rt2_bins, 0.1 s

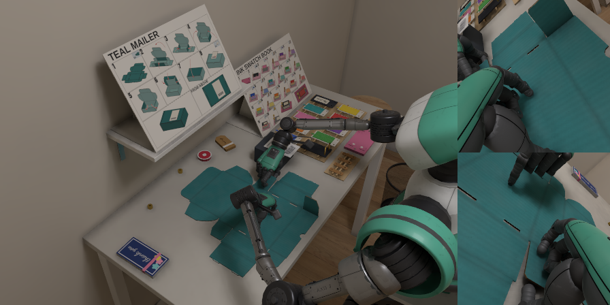R 568 -136 0, 0 14 -99, -1 99 14, 28, tips 16 17 106, 16 76 107, 7 43 74, -10 40 66, -21 39 60. L 475 37 16, 1 -1 -100, -2 100 -1, 55, tips 15 2 124, 15 -92 125, 6 -43 70, -10 -41 62, -21 -39 56. Base. Camera -14 855 1112, 47 -60 -64, -80 -60 -1

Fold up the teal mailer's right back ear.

0 128 131 131 128 128 128 181 128 128 128 128 128 128 128 128 128 128 128 128 128 128 128 128 128 128 128 128 128 149 128 128 128 128 128 128 128 128 128 128 128 128 128 128 128 128 128 128
